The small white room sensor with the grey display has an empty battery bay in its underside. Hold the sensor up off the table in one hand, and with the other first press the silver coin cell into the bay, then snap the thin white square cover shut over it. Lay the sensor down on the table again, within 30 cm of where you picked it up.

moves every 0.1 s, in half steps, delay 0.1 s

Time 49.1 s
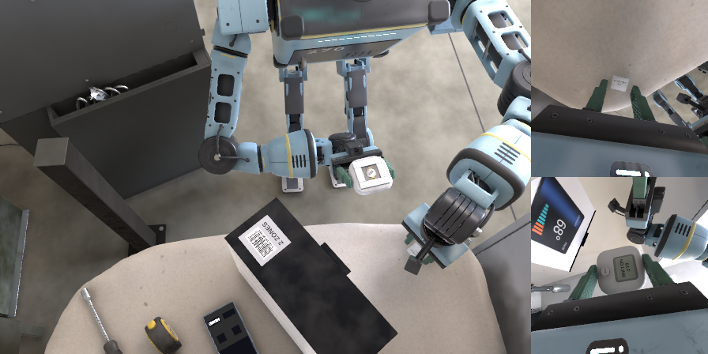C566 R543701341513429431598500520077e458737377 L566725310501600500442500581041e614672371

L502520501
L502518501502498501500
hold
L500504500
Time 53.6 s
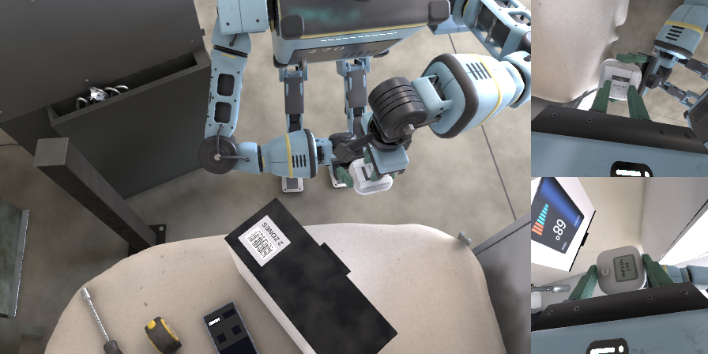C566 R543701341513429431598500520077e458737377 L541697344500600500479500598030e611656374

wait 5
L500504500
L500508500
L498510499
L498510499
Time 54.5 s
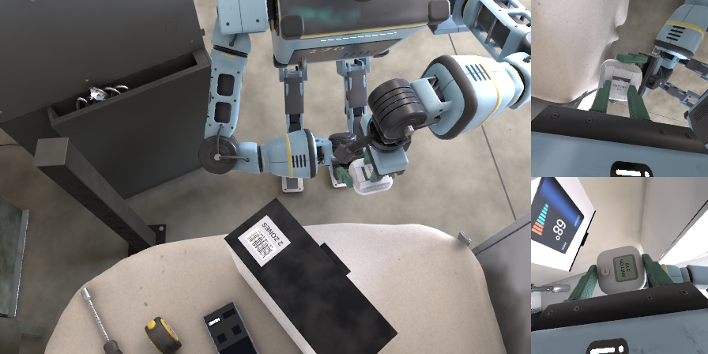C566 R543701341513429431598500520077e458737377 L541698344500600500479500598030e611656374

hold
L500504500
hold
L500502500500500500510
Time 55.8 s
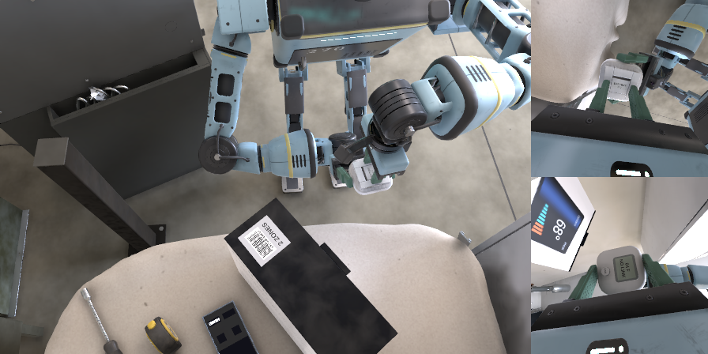C566 R543701341513429431598500520077e458737377 L541698344500600500479500598035e611657374

hold
L500498500500500500465
hold
hold
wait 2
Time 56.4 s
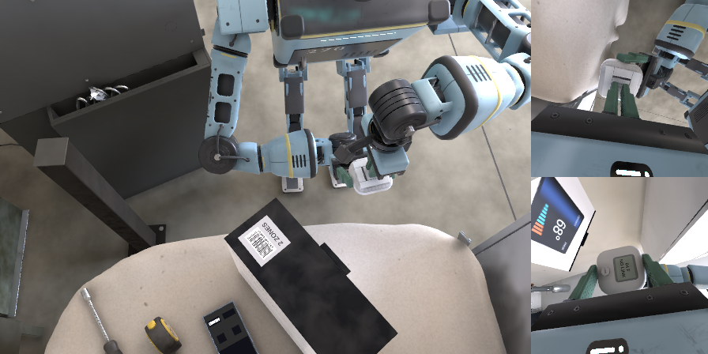C566 R543701341513429431598500520077e458737377 L541698344500600500479500598000e611656374

hold
L500502500
L500506500
L500510500
L500512500
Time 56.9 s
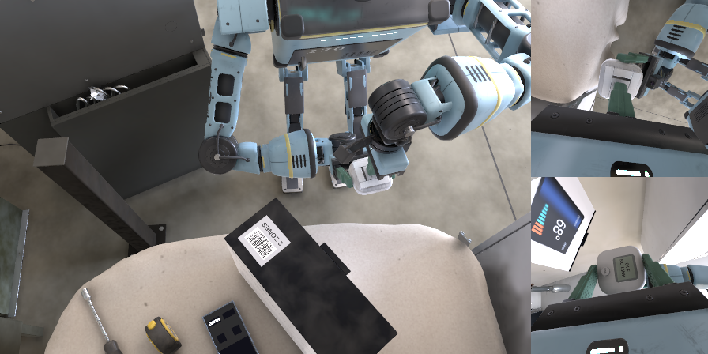C566 R543701341513429431598500520077e458737377 L541699344500600500479500598000e611657374

L500512500
L499512502
L500516500
L500518500
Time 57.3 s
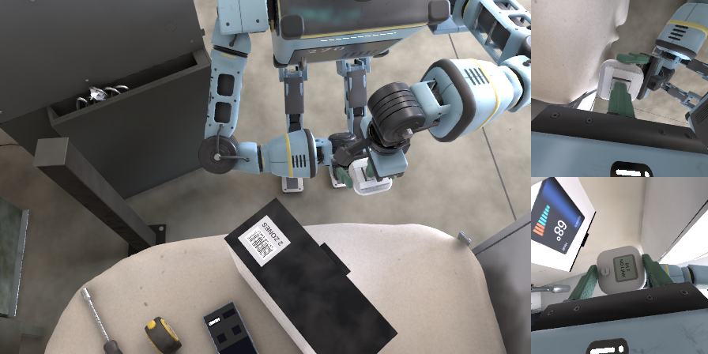C566 R543702341514429430598500520077e458737377 L541700344500600500479501598000e612658374

L500518500
L500520500
L500520500
L500520500
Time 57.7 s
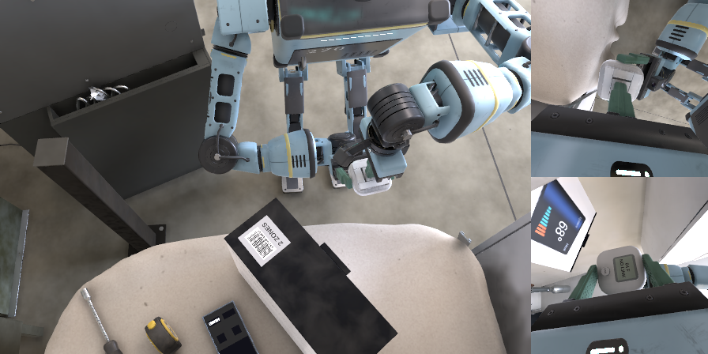C566 R543703341514430430598500519077e458737377 L541701344500600500479500598000e612658374

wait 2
L500508500
L502494501
R497490501496500501500 L510476501e506480508
R494496504495500507500 L521460501500500500515
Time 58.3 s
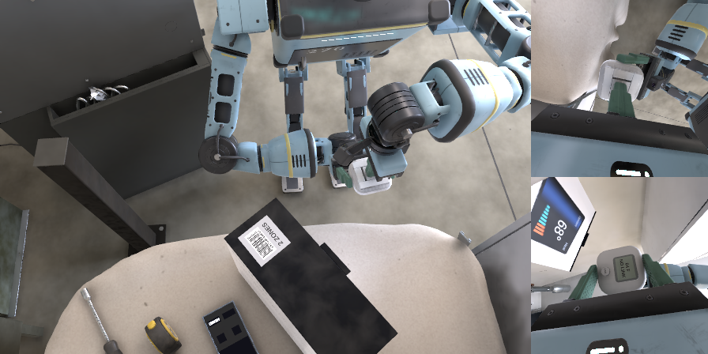C566 R543701341514429431598500520077e458737377 L542699345500600500479500598000e612656374

R485500512492500516500 L539446503
R477496524485500525500 L559444508500500500533
R467492535477500535500 L577454510e562480523
R458490541471500541500 L585462510502500501524e570470535
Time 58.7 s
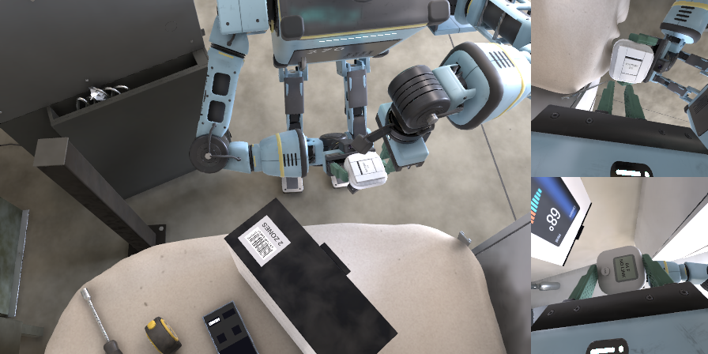C566 R540700344521426436597511519077e451734377 L550690345500600500479500598026e618653377

R454490535470500545500 L581470509e566476536
R451492525469502546500 L571476508e555488530
R448496510467502548500 L551484505
R447498494467500548500 L530490504
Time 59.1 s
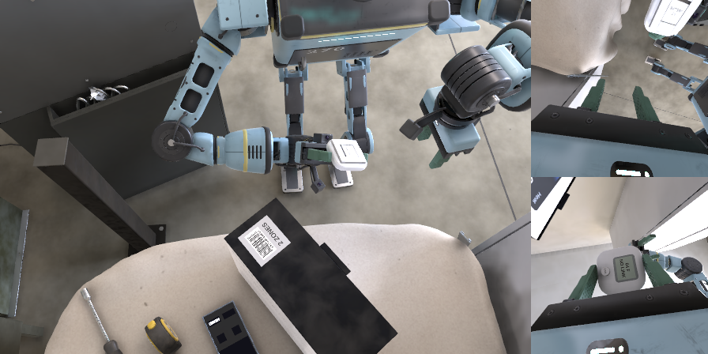C566 R530698351546425452588546512077e430722380 L567683347500600500479500598050e632648384

R445502483468500548500e416412541 L512494502
R443504476468500548500
R443506474467500548500
R443508474467500548500
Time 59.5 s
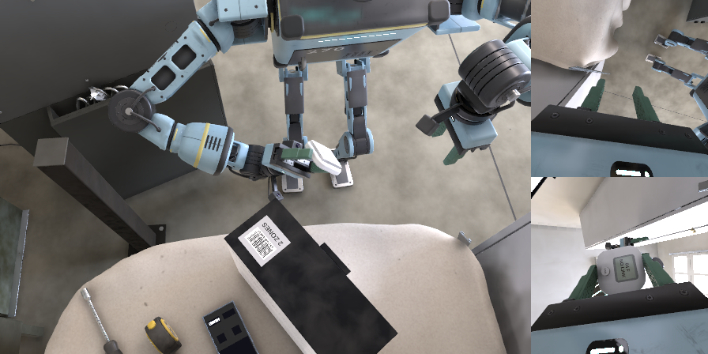C566 R518698349572437470565576497077e411703389 L571681347500600500479500598050e635648385

R442508472468500548500
R442508472468500548500
R441508473469500546500
R440510473469500546500
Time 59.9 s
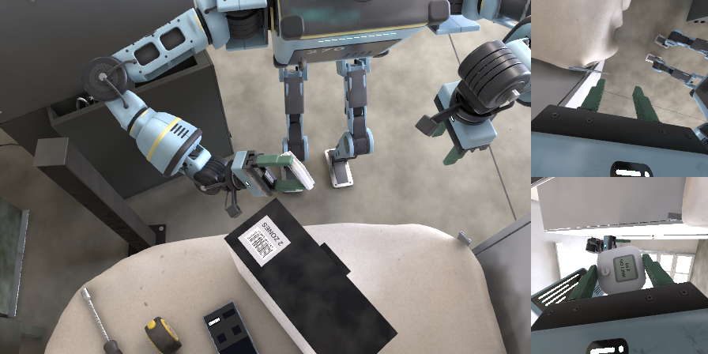C566 R503699342592465483530592473077e400689402 L571681347500600500479500598050e635648385

R438510470467500548500
R436510470467500548500
R436512470468500548500
R435512467468500548500
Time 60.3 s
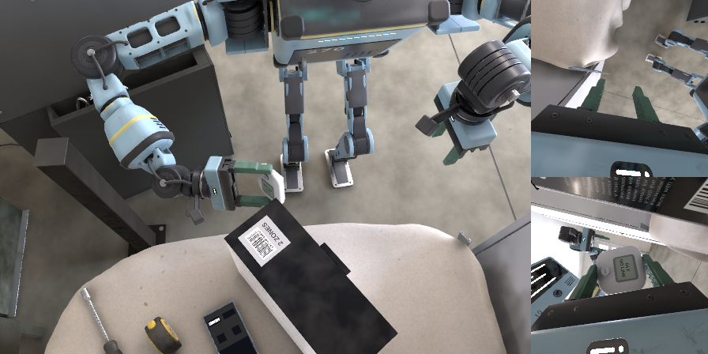C566 R490701336599492487501589454077e398685407 L571681347500600500479500598050e635648385

R436512465468500548500e495476507
R437512463468500548500
R443514457467500548500
R447516450467500548500
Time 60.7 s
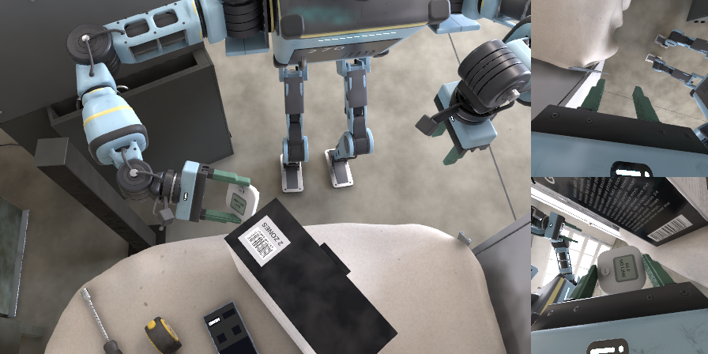C566 R474704328594528484468567433077e397680408 L571681347500600500479500598050e635648385

R454518442468500548500
R459520435468500548500
R462520432467500548500
R464520433469502546500e519474470
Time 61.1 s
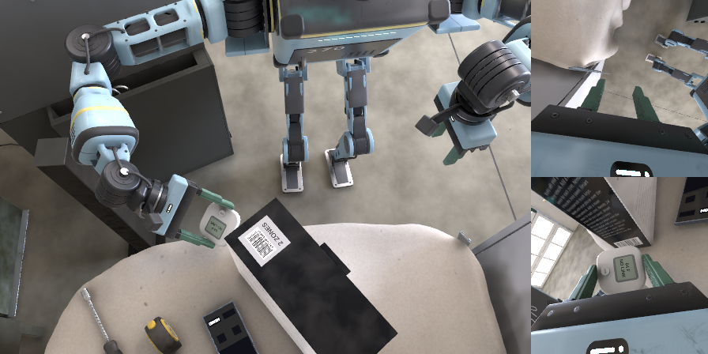C566 R464708315579555473450533420077e400676402 L571681347500600500479500598050e635648385

R470524439474502540500e518476472
R479526450478500533500
R490536467484500522500
R498542480492500512500
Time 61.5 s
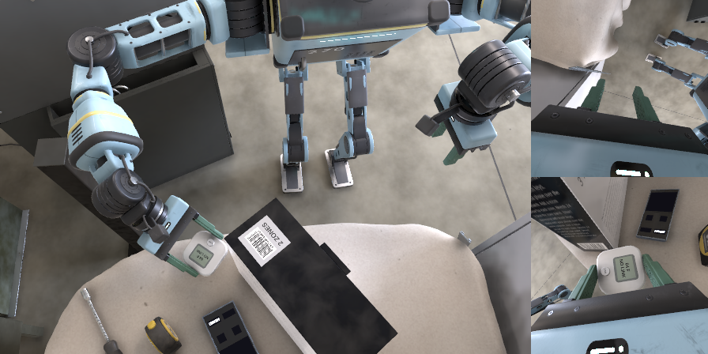C566 R459713302561569461444503417077e403673397 L571681347500600500479500598050e635648385

R504544489
R506540494
R506532496
R504522499
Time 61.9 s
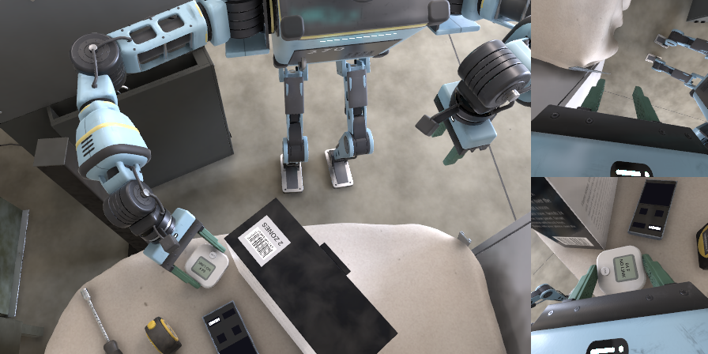C566 R459721300559570460444499417077e404674395 L571681347500600500479500598050e635648385

R502512501
R500506500
hold
hold
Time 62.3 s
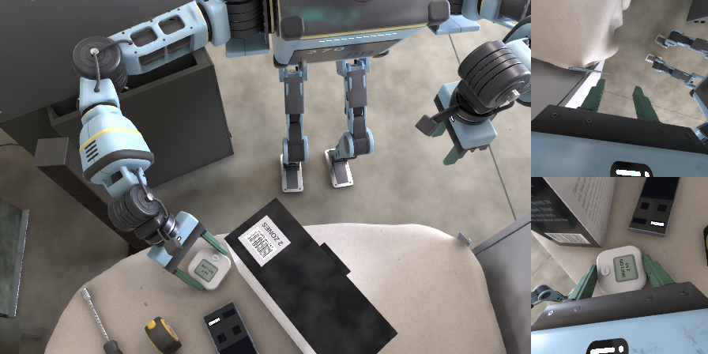C566 R460724300559570460444499417077e405675395 L571681347500600500479500598050e635648385

hold
R500502500500500500523
hold
hold
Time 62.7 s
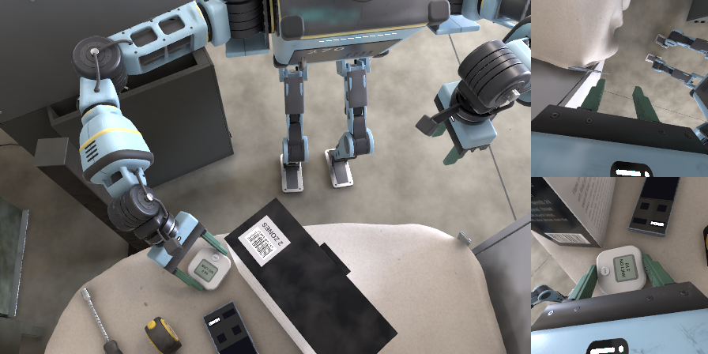C566 R459724300559570460444499417084e405675395 L571681347500600500479500598050e635648385

hold
hold
R500492500
R500480500
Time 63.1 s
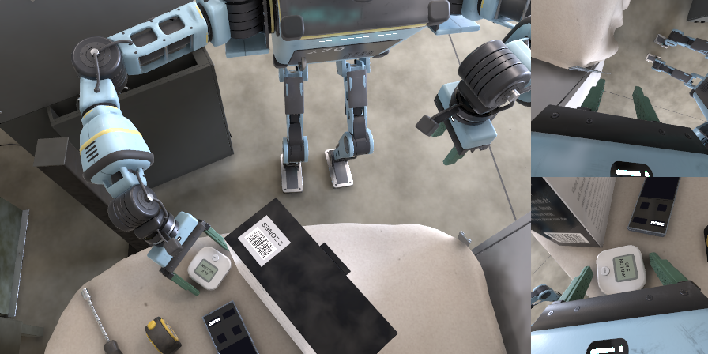C566 R460725300559570460444499417100e405675395 L571681347500600500479500598050e635648385

R497460501
R494440504
R484422509
R476410515e493470521
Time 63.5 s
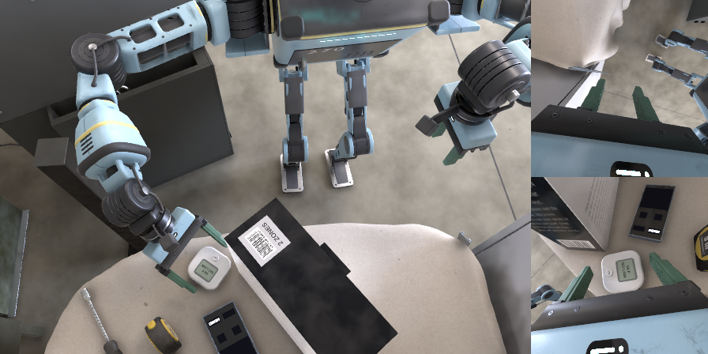C566 R459716300559570460444499417100e404673396 L571681347500600500479500598050e635648385

R470404519e492472523
R470406519e492490516
R475428517
R483452511
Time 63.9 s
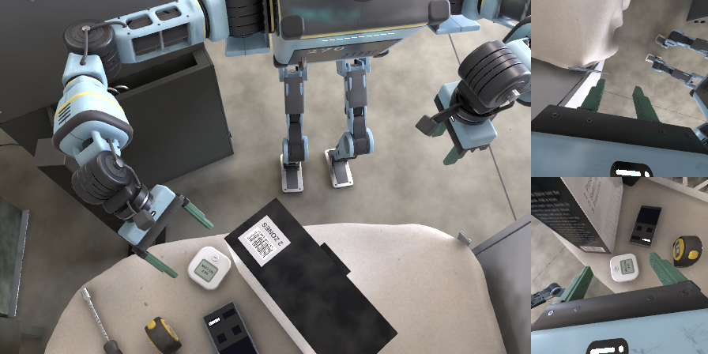C566 R453696304559570460444499417100e402669400 L571681347500600500479500598050e635648385

R492474506
R497490501499500502500
hold
hold
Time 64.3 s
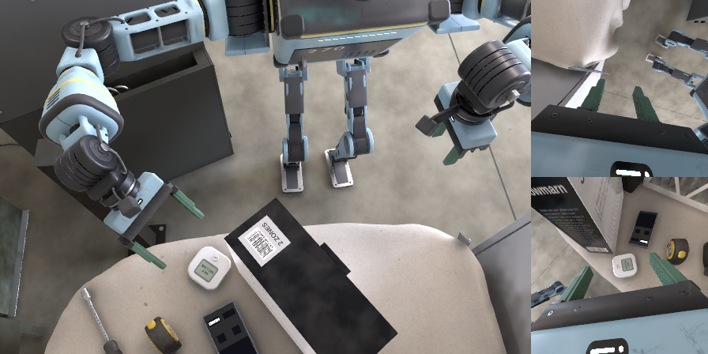C566 R451689306559570460444499417100e402668401 L571681347500600500479500598050e635648385

hold
hold
hold
hold
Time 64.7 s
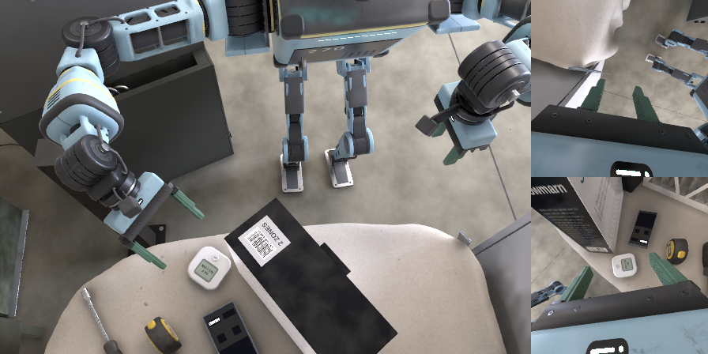C566 R451689306559570460444499417100e402668401 L571681347500600500479500598050e635648385

hold
hold
hold
hold
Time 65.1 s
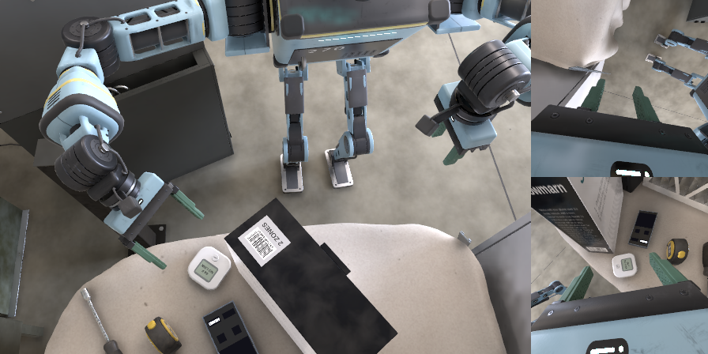C566 R451689306559570460444499417100e402668401 L571681347500600500479500598050e635648385

done
